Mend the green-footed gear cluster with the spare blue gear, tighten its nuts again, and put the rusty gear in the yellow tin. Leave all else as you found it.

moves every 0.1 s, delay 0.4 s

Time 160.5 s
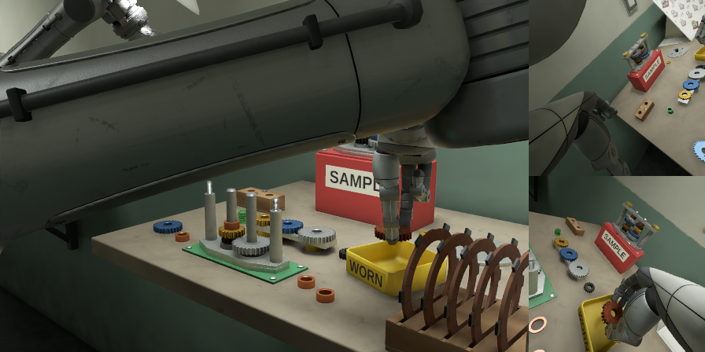C513 R538557427500600500534500594038t514523634i526577635m506577635r489546560e525498317 L456527515500600500408500461104t509510633i525388635m506387635r489387631e361529512

Rt501518496
Rt501518496
Rt501518496
R499501498t501518496
R500506496t501518496
R500513496t501518496
R500519498t501518496
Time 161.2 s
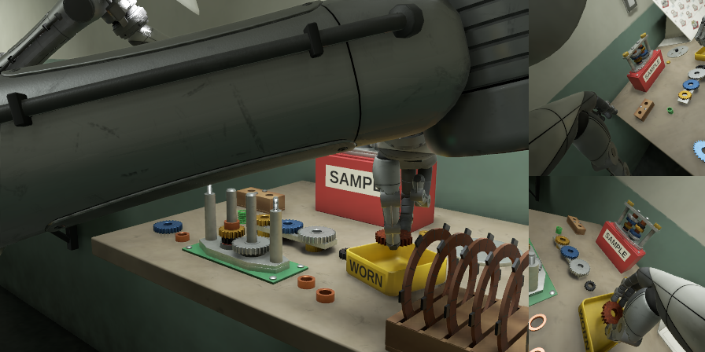C513 R538558427500600500534500594038t514523634i526577635m506577635r489546560e525498317 L456527515500600500408500461104t509510633i525388635m506387635r489387631e361529512

R499520499t501518496
R499518499t501517496
R499511499t501517496
R499504498t501518496
Rt501518496
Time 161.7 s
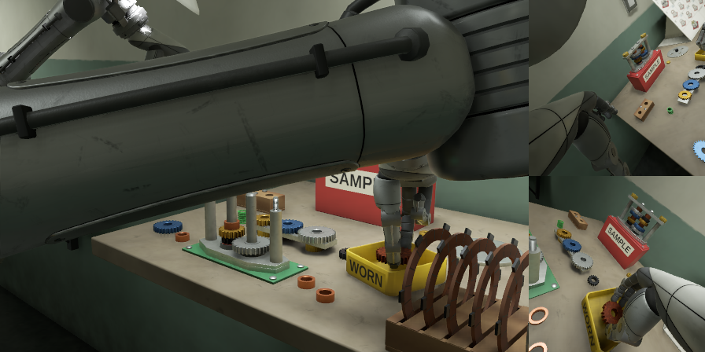C513 R538566426500600500534500594038t514523634i526577635m506577635r489546560e525502317 L456527515500600500408500461104t509510633i525388635m506387635r489387631e361529512

Rt501518496
Rt501518496
Rt500509498i499496499m500496499
R499499499t500499500i500499500m500499500
Ri500501500m500501500
hold
Rt500501500i500501500m500501500
